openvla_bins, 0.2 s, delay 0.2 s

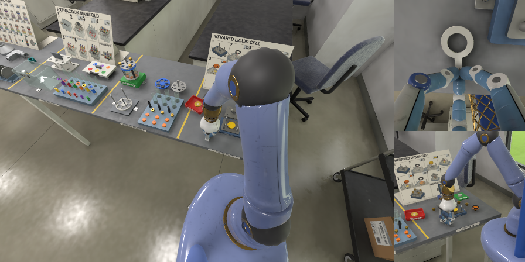R 59 23 785, 0 53 85, 71 59 -37, 2, tips 0 -8 146, 8 5 146, -9 5 146. Base. Camera 702, 0 -53 -85

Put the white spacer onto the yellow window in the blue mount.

131 117 112 128 128 128 0 128 128 128 128 128 128 128 128 128 128 128 128
